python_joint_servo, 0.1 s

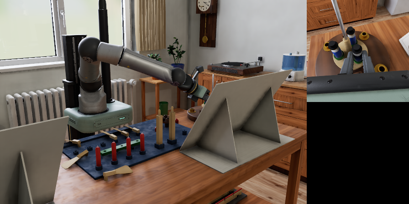R joints 32 58 72 102 -13 21 -58, 574 315 90, 15 80 -57, 98 -18 1, 18. Torso joints 435. Base. Camera 1387 -678 431, -75 61 -26, 63 77 -1
arm.servo_j([0.552, 1.016, 1.252, 1.787, -0.219, 0.375, -1.017])
arm.gripper.move(0.018)
torso.move(0.435)
base.move(0.000, 0.000, 0.000)

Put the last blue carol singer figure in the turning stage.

arm.gripper.move(0.000)
